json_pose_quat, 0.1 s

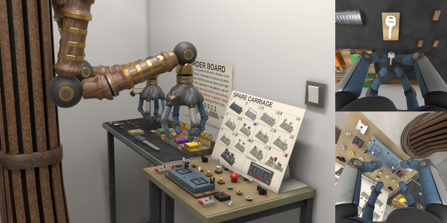R 374 -304 184, 0 0 -100, 10 100 0, 78, tips 0 -49 179, 49 0 179, 0 48 179, -48 0 179. L 574 358 67, 1 -2 -100, -70 71 -2, 38, tips 0 29 179, 29 0 179, 0 -29 179, -29 0 179. Base. Camera -354 -1538 598, 46 86 -23, 88 -47 0
{"right": {"position": [0.374, -0.304, 0.184], "rotation": [0.000, 0.049, 0.999, 0.000], "gripper": 0.078, "thumb": [0.000, -0.049, 0.179], "index": [0.049, 0.000, 0.179], "middle": [0.000, 0.048, 0.179], "ring": [-0.048, 0.000, 0.179]}, "left": {"position": [0.574, 0.358, 0.067], "rotation": [0.002, -0.379, 0.925, -0.010], "gripper": 0.038, "thumb": [0.000, 0.029, 0.179], "index": [0.029, 0.000, 0.179], "middle": [0.000, -0.029, 0.179], "ring": [-0.029, 0.000, 0.179]}, "base": [0.000, 0.000, 0.000]}

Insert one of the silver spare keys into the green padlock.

{"right": {"middle": [0.000, 0.049, 0.179]}, "left": {"position": [0.573, 0.358, 0.057], "rotation": [0.001, -0.363, 0.932, -0.010], "gripper": 0.030, "thumb": [0.000, 0.023, 0.179], "index": [0.024, 0.000, 0.179], "middle": [0.000, -0.025, 0.179], "ring": [-0.024, 0.000, 0.179]}}
